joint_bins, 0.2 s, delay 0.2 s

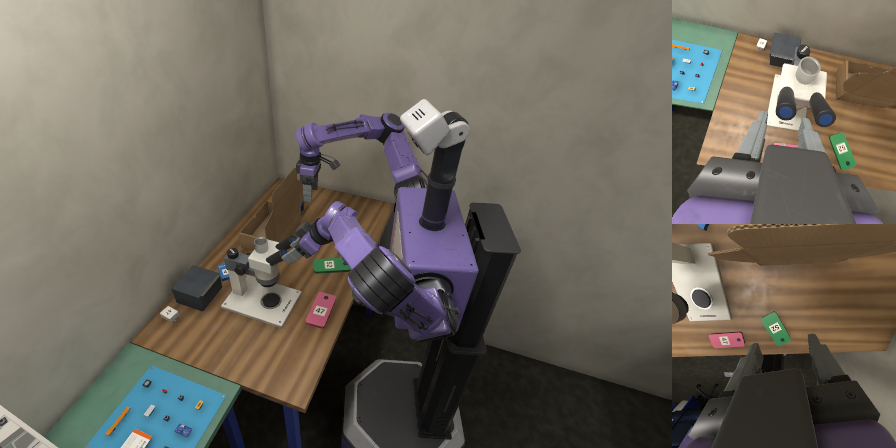R joints 151 70 50 119 -26 -119 92, 407 -306 297, 1 1 -100, -14 -99 -1, 66. L joints 152 28 61 131 -71 -63 103, 424 17 313, 64 -18 -75, -28 -96 -1, 45. Torso joints 740. Base. Camera 262 822 1084, 4 -77 -63, -100 -6 2

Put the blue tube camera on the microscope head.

127 147 132 112 122 111 73 180 127 139 127 132 174 104 115 123 128 128 128 128
